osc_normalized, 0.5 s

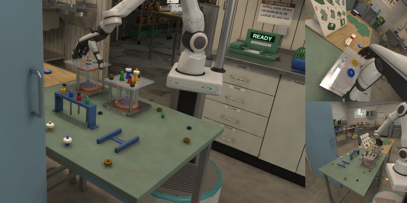R 256 -536 155, 1 -1 -100, -38 -92 1, 136, tips 23 -32 167, 30 161 170, 7 160 172, -17 159 169, -40 150 144. Base. Camera 1745 92 611, -92 -16 -37, -21 97 11

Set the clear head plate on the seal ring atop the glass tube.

[0.001, 0.000, -0.081, 0.000, 0.000, 0.000, -1.00, 0.000, 0.000, 0.000, 0.000, 0.000, 0.000, 0.000, 0.000, 0.000, 0.000, 0.000, 0.000, 0.000, 0.000, 0.000, 0.000, 0.000, 0.000]
